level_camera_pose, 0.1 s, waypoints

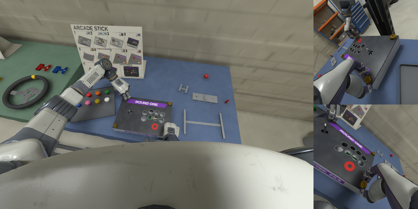R 57 650 160, 0 100 0, 16 0 99, 23, tips 15 29 124, 24 67 126, 6 66 125, -9 40 58, -22 40 53. L -219 651 408, 0 100 0, -80 0 60, 24, tips 16 -28 124, 24 -67 125, 6 -67 126, -9 -41 58, -21 -40 52. Base. Head -3 62. Camera 728, 0 88 47, 100 0 0
R514663290500600500516500599023t500500500i500500500m500500500r500500500l500500500 L445663352500600500420500560024t500500500i500500500m500500500r500500500l500500500 B500500500 E500500

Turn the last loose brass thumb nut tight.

R514663290500600500467500594023i500499500m500499500r499501500 L445663352500600500401500514023t500499500i500501500 E499500
